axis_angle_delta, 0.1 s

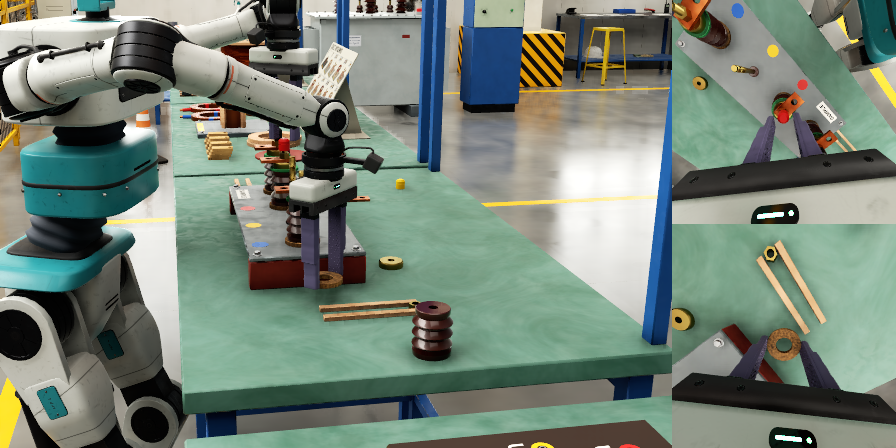R 520 -201 45, 0 1 -100, -39 -92 0, 61. L 377 148 207, 0 0 -100, -97 26 0, 34. Base. Camera 761 -1531 532, -16 95 -28, 99 17 0

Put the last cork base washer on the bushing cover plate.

right position: 0.9 2.8 4.6; rotation: 0.00 0.00 1.00 9.0; gripper: 5.2
left position: 0.5 2.6 1.4; rotation: 0.07 0.10 -0.99 0.5
base: 0.0 0.0 0.0
